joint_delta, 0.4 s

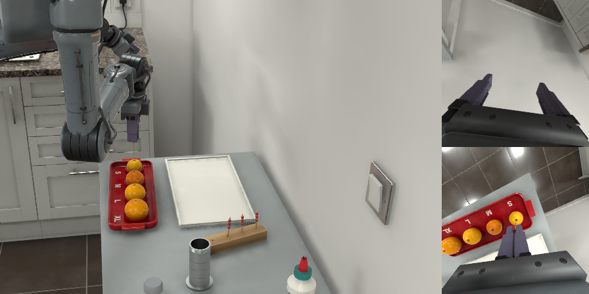R joints -3 5 -57 108 15 -100 73, 243 51 123, -2 5 -100, 51 86 3, 6. L joints -37 9 8 138 3 -55 -7, 375 341 248, 73 18 -66, 2 96 28, 94. Torso joints 667. Base. Camera -244 -1402 854, 42 79 -45, 89 -46 3

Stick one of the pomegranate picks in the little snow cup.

R499498501498500503499498 L500500500500499500501500 B500500500
